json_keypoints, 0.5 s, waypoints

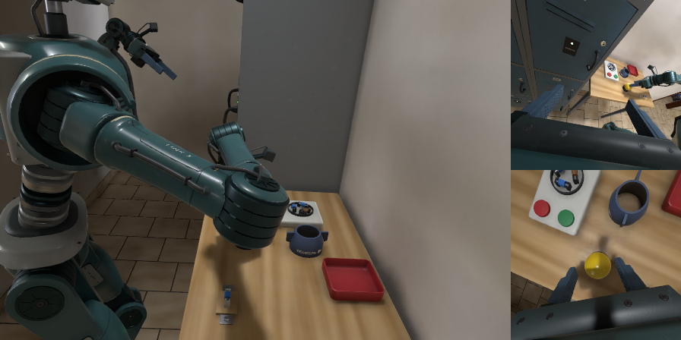R 390 -151 945, 31 6 -95, 21 -98 1, 67. L 308 365 1191, 60 -58 -55, -51 -81 29, 110. Base. Camera 67 -835 1386, 40 83 -40, 91 -41 7
{"right": {"points": [352.3, -157.4, 1059.0, 381.0, -108.3, 944.9, 399.0, -193.0, 945.8]}, "left": {"points": [235.6, 435.0, 1257.0, 274.3, 313.0, 1209.6, 340.8, 418.0, 1171.6]}, "base": [0.0, 0.0, 0.000]}

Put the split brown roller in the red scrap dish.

{"right": {"points": [499.9, -118.6, 1072.6, 554.3, -68.4, 968.6, 565.3, -154.4, 969.1]}, "left": {"points": [235.9, 435.0, 1256.9, 274.5, 313.0, 1209.5, 341.0, 418.1, 1171.5]}, "base": [-0.2, -0.1, 0.000]}
